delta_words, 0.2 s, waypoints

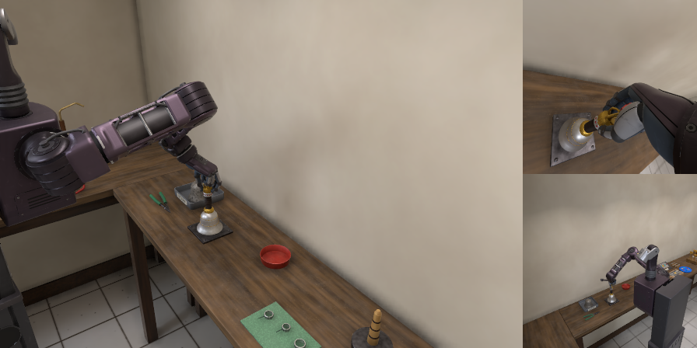R -158 610 1093, -1 100 0, 100 1 -9, 21, tips 11 22 104, 20 55 105, 5 56 105, -8 34 48, -18 33 44. Base. Camera 768, 1 46 89, 100 -1 0

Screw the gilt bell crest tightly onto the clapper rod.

R right 1 up 1 cw 28 close 15t505527490i499488496m500487495r500500500l500500499
